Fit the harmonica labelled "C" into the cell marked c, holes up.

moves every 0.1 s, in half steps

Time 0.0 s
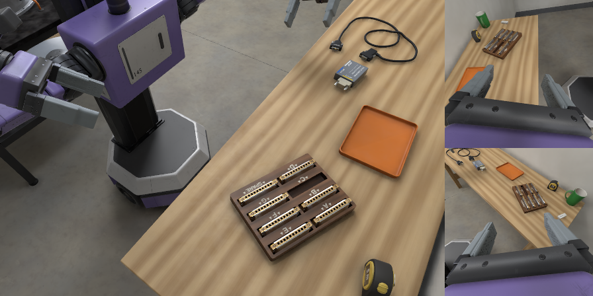C553 R448588345583556505523475406094e353624356 L552606430465551422423531555094e526603539

R500500500500500500460
R513506501497500503460
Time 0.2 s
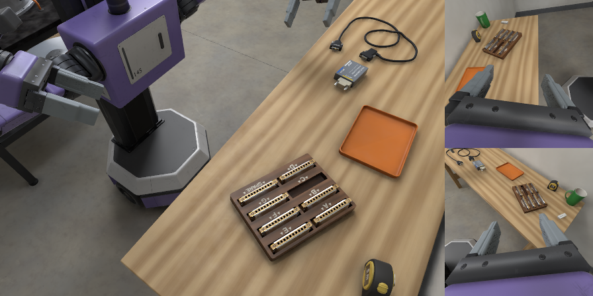C553 R448588345583556505523475406061e353624356 L552606430465551422423532555094e526603539

R534514501493500507460
R564526504489502515460
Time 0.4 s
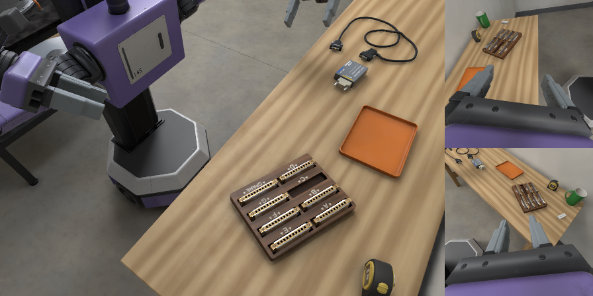C553 R449589345582557505523474406039e354623356 L552606430465551422423532555094e526603539

R591538504487502520461
R613546503483504525500
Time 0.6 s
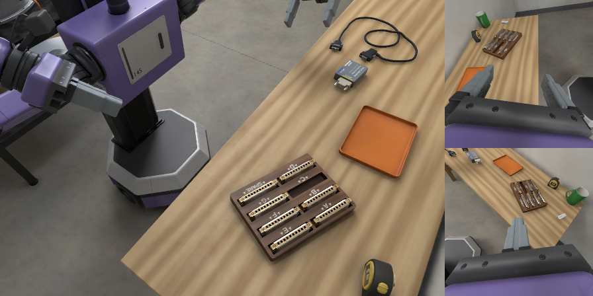C553 R457592345578562502524472407000e356620355 L552606430465551422423532555094e526603539

R626554504480504528500
R633558502477504531500
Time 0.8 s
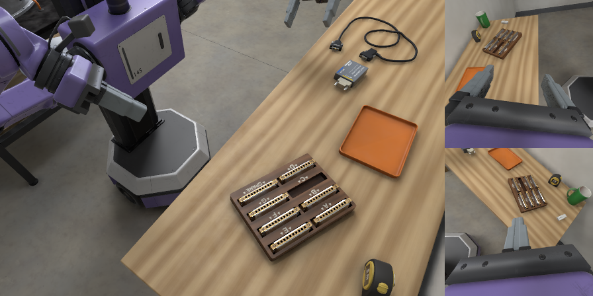C553 R467596345573568498526469408000e362615354 L552606430465551422423532555094e526603539

R636562502476504532500
R636564502476504532500
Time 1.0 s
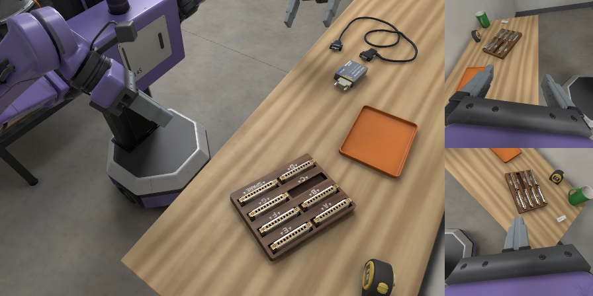C553 R477601345567574493528466410000e369609353 L552606430465551422423532555094e526603539

R636566502475504531500
R635568501475504531500
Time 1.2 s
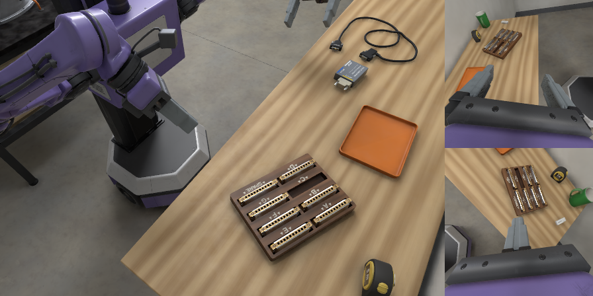C553 R485605345562578489530464412000e378603353 L552606430465551422423532555094e526603539

R632570498475504531500
R630572497475504531500
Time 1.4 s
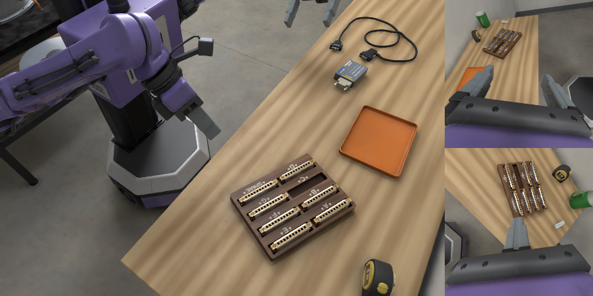C553 R498611345553583482533460414000e389598354 L552606430465551422423532555094e526603539

R629574495475504531500
R627578494475506531500
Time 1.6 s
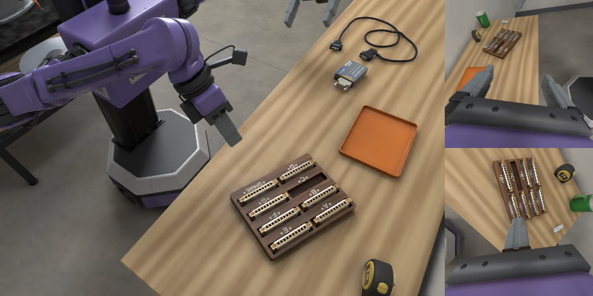C553 R508617345545586476536458416000e400595356 L553606430465551422423532555094e526603539

R624582494475504531500
R620588490476504529500
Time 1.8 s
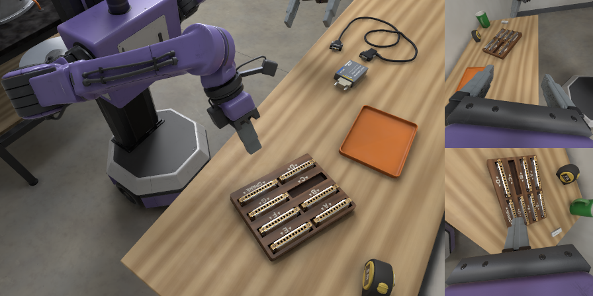C553 R515622344539588471537457418000e412594360 L553606430465551422423532555094e526603539

R616594489479504526500
R604596487483504522500
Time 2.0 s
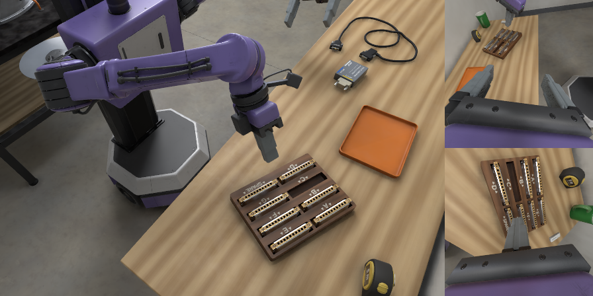C553 R526631343530589465541455421000e424595365 L553606430465551422423532555094e526603539

R590594484485502516500
R570582485489502512500
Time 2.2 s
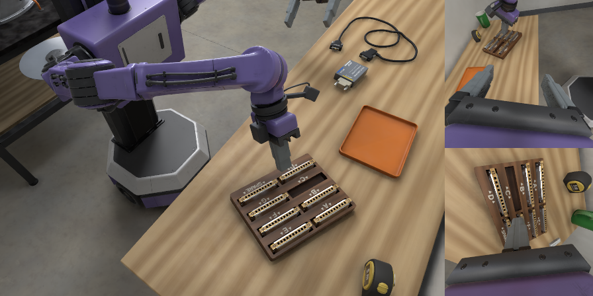C553 R533638342525589462543454422000e435599371 L553606430465551422423531555094e526603539

R550568486
R532548489
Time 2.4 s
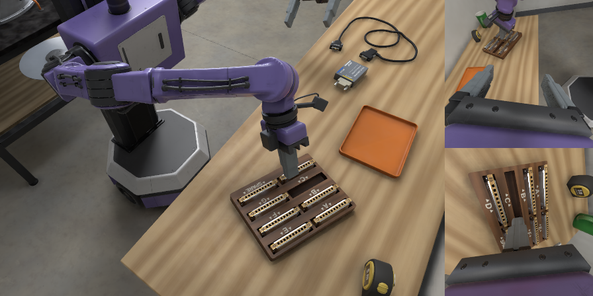C553 R536642341523589460543454422000e441603374 L553606430465551422423531555094e526603539

R517528494497500500500
hold
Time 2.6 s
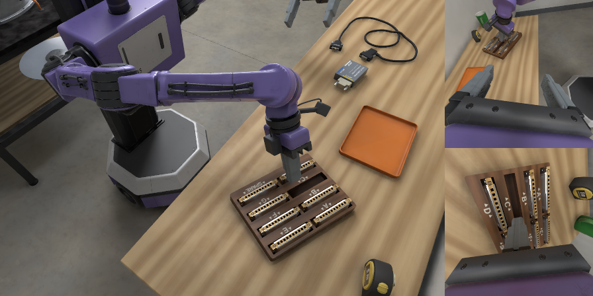C553 R538646340523589460543454423000e443605375 L553606430465551422423531555094e526603539

hold
hold
R501506496
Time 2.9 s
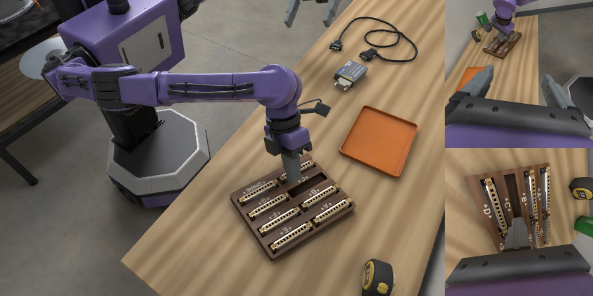C553 R539646340523588459543453423000e443606375 L553606430465551422423531555094e526603539

R504516493
R506526487
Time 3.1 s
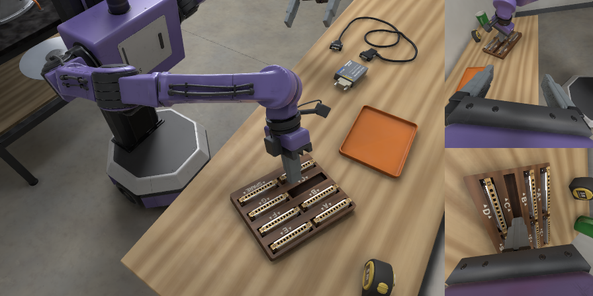C553 R539647340523588459543453423000e443606375 L553606430465551422423531555094e526603539

R509534484
R509536484
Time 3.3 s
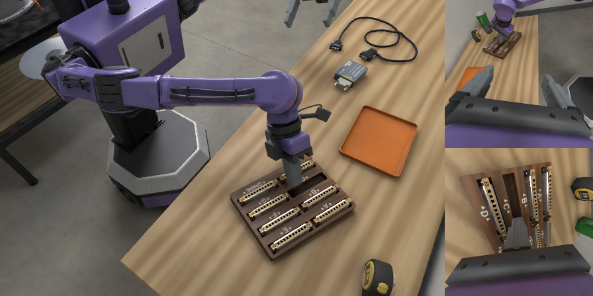C553 R539649339523588459543453423000e444608375 L553606430465551422423531555094e526603539

R508532485
R507526490
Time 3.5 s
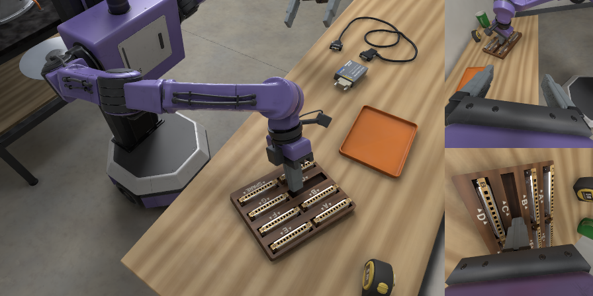C553 R540652337523588459543453423000e445609375 L553606430465551422423531555094e526603539

R505518491
R499512499
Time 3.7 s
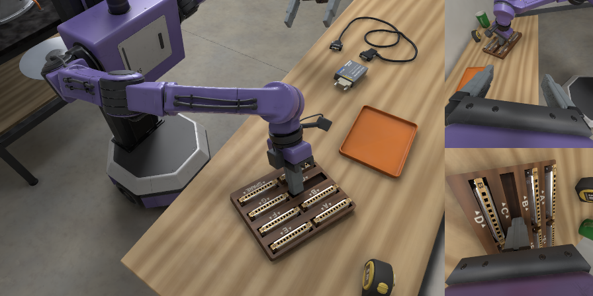C553 R541654337523588459543453423000e446611376 L553606430465551422423531555094e526603539

R490506508500498500500
R480502519500494500500
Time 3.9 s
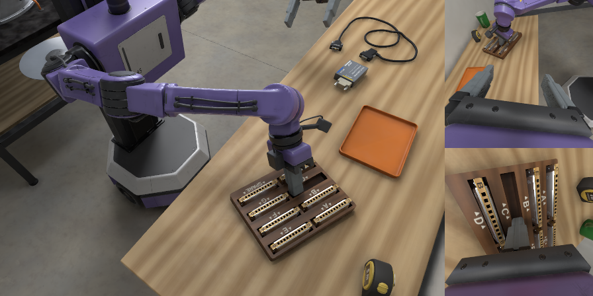C553 R540655337523588459543453423000e445611375 L553606430465551422423531555094e526603539

R469500528500490500500
R455500540500486500500
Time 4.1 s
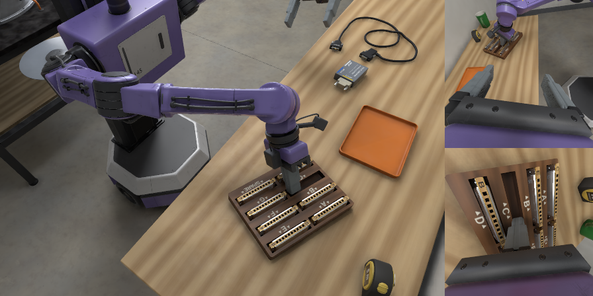C553 R539654338524588459545453424000e442609372 L553606430465551422423531555094e526603539

R446500548500484500500
R439500552501482501500
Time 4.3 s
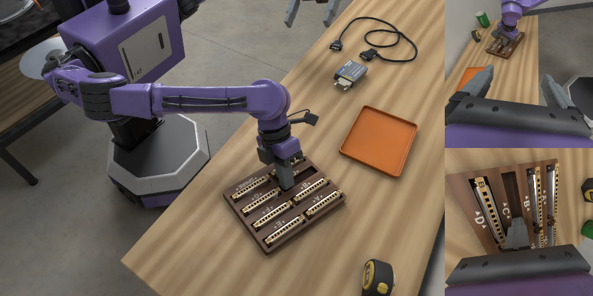C553 R535654342526588460548452426000e437606368 L553606430465551422423531555094e526603539

R436500553501482501500
R433500550501482501500
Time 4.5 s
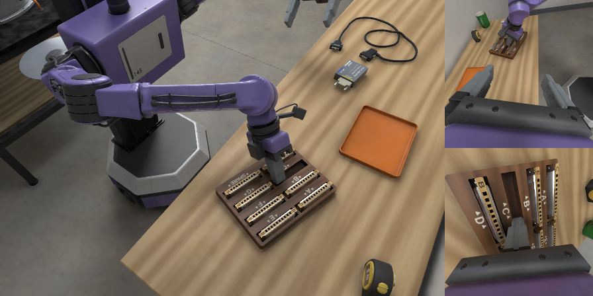C553 R530654346528588462552452429000e431603365 L553606430465551422423531555094e526603539

R432500549501482501500
R430500547501482501500e429492462
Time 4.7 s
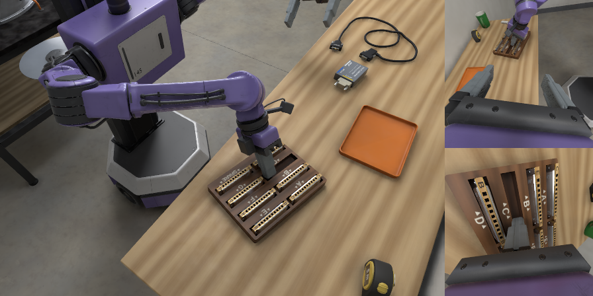C553 R525654350530588463555452431000e425602362 L553606430465551422423531555094e526603539

R431500546501482501500e430496466
R437500540501484501500
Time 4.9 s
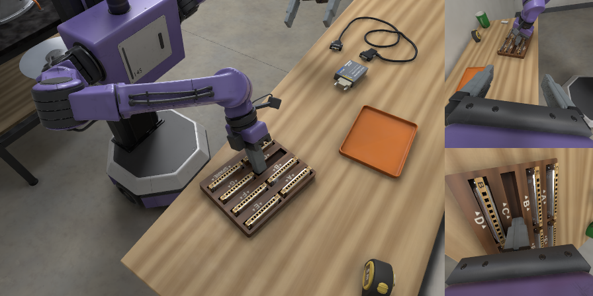C553 R520654353532588465559453434000e420601359 L553606430465551422423531555094e526603539

R443500532501486501500
R456502525501488501500
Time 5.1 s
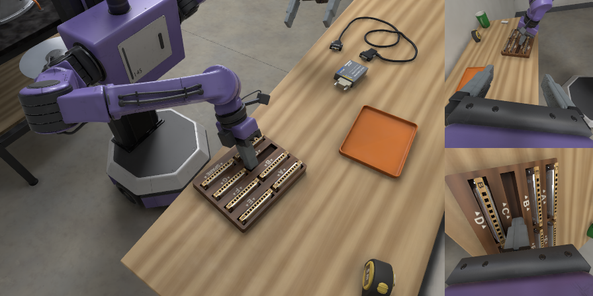C553 R515654356533588466561453437000e415601357 L553606430465551422423531555094e526603539

R468500517
R481496509
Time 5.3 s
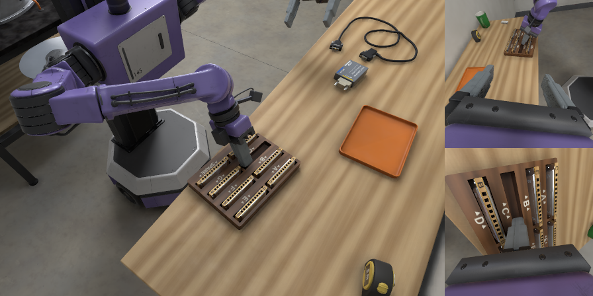C553 R512654358534588467563453438000e412601356 L553606430465551422423531555094e526603539

R490488505
R499474501503498503500
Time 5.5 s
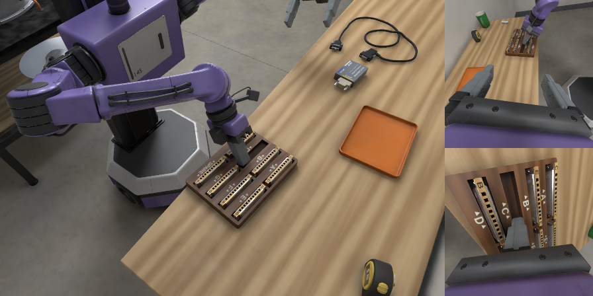C553 R511654358534588468564453439000e411601356 L553606430465551422423531555094e526603539

R504460501504498504500
R513452504506500508500
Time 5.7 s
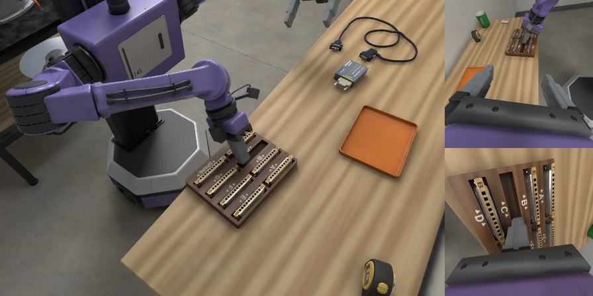C553 R511651358533589469564454439000e411600356 L552606430465551422423531555094e526603539

R520454505508500510500
R519466506506500508500
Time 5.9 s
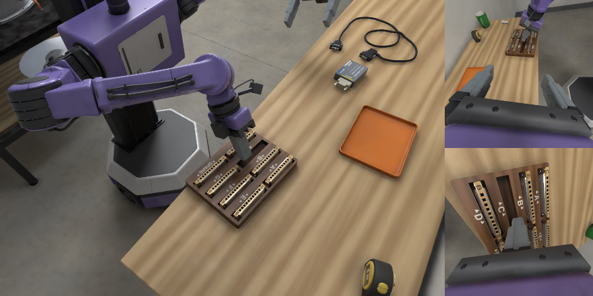C553 R513648359531590470565457438000e413598358 L552606430465551422423531555094e526603539

R513480504
hold
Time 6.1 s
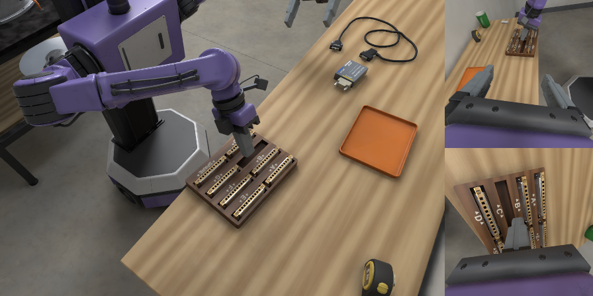C553 R514646359530591472566459437000e415597359 L553606430465551422423531555094e526603539

hold
hold
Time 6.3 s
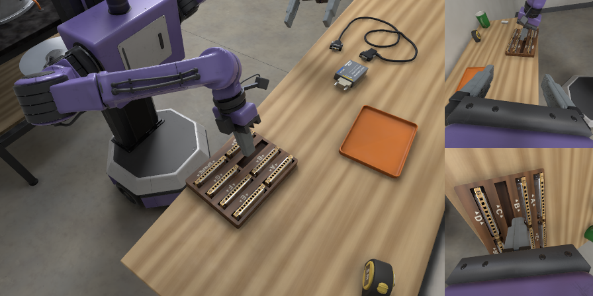C553 R514645359529591472566459437000e416597359 L553606430465551422423531555094e526603539

hold
R511498494503500503525
R523496486506500505500
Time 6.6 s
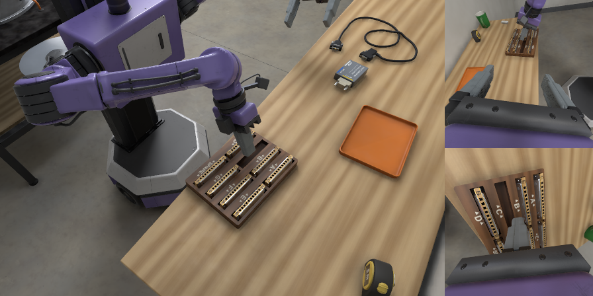C553 R514645359529591472566460437006e416597359 L553606430465551422423531555094e526603539

R541492478510500509500
R552492472513500512500
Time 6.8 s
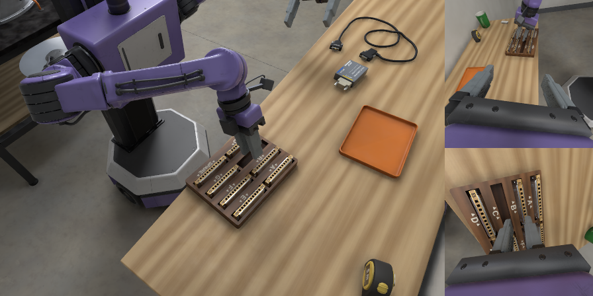C553 R517645357527593474567462436025e419597361 L552606430465551422423532555094e526603539

R564494469516500518500
R569498466521498522500
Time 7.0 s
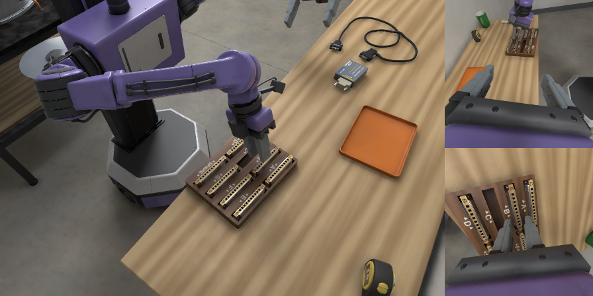C553 R520644356524594477568466435025e425598364 L553606430465551422423531555094e526603539

R565512467522498523500
R555526475522498520500
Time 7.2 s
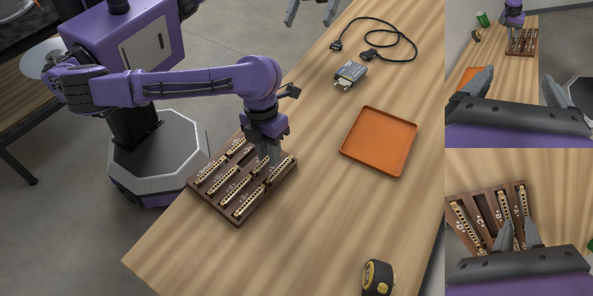C553 R526644353518597482570475434025e435601369 L552606430465551422423532555094e526603539

R536538484516498515500
R520542493
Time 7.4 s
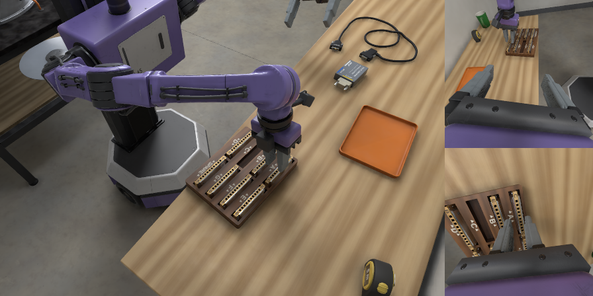C553 R531647351512599490572485432025e443606375 L553606430465551422423531555094e526603539

R508538497
R504530498
